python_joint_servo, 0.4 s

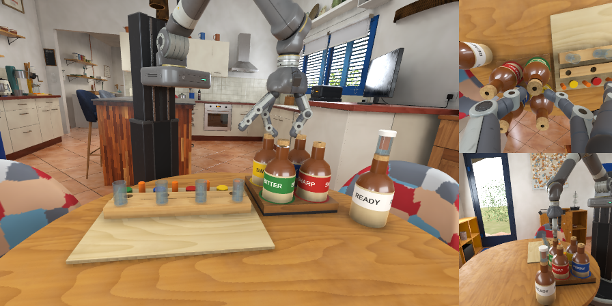R joints 8 47 -1 89 -9 49 120, 672 -87 250, 4 3 -100, -82 -57 -5, 33, tips 0 -30 175, 30 124 157, 0 27 178, -30 124 157. Torso joints 887. Camera 936 -707 348, -58 77 -26, 79 61 5
arm.servo_j([0.145, 0.818, -0.017, 1.562, -0.150, 0.850, 2.098])
arm.gripper.move(0.033)
arm.move_thumb(0.000, -0.030, 0.175)
arm.move_index(0.030, 0.124, 0.157)
arm.move_middle(0.000, 0.027, 0.178)
arm.move_ring(-0.030, 0.124, 0.157)
torso.move(0.887)

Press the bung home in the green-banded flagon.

arm.servo_j([0.151, 0.812, -0.013, 1.571, -0.142, 0.836, 2.097])
arm.gripper.move(0.021)
arm.move_thumb(0.000, -0.024, 0.175)
arm.move_index(0.030, 0.125, 0.157)
arm.move_middle(0.000, 0.020, 0.178)
arm.move_ring(-0.030, 0.124, 0.158)
